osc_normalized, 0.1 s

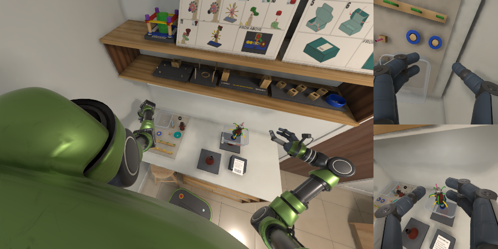R 603 -221 514, 72 61 -34, 61 -79 -12, 32, tips 0 -25 145, 12 24 147, -12 24 147. L 474 629 179, 0 0 -100, -34 94 0, 53, tips 0 36 145, 12 -34 146, -12 -34 146. Base. Camera 98 35 1078, 48 26 -84, 48 -88 0

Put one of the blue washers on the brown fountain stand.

[0.000, 0.000, 0.000, 0.000, 0.000, 0.000, 0.48, 0.000, 0.000, 0.000, 0.000, 0.000, 0.000, 0.000, 0.000, 0.000, 0.002, 0.001, -0.023, -0.001, 0.001, -0.047, 0.15, 0.000, 0.000, 0.000, 0.000, 0.000, 0.000, 0.000, 0.000, 0.000, 0.000, 0.000, 0.000]
